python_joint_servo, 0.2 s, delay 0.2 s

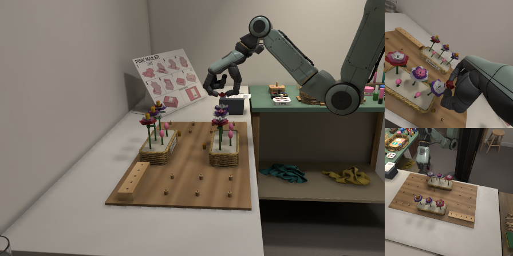R joints -12 9 124 17 -97 -20, 536 178 962, 3 2 -100, 77 64 4, 12, tips 22 33 128, 23 77 130, 8 52 85, -14 49 76. Torso joints 663. Base. Camera -197 1060 1261, 67 -66 -34, -72 -70 -4
arm.servo_j([-0.211, 0.157, 2.167, 0.301, -1.696, -0.351])
arm.gripper.move(0.012)
arm.move_thumb(0.022, 0.033, 0.128)
arm.move_index(0.023, 0.077, 0.130)
arm.move_middle(0.008, 0.052, 0.085)
arm.move_ring(-0.014, 0.049, 0.076)
torso.move(0.663)
base.move(0.000, 0.000, 0.000)

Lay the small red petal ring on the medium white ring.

arm.servo_j([-0.227, 0.145, 2.166, 0.291, -1.683, -0.342])
arm.gripper.move(0.011)
arm.move_thumb(0.022, 0.034, 0.128)
arm.move_index(0.023, 0.076, 0.130)
